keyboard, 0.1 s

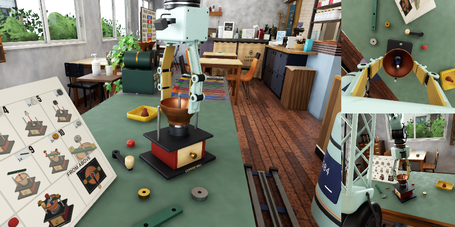R 29 188 638, 1 100 0, -61 0 79, 111. Camera 380, 1 34 94, 100 -2 0

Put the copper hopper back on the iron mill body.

> f6 w1 x9
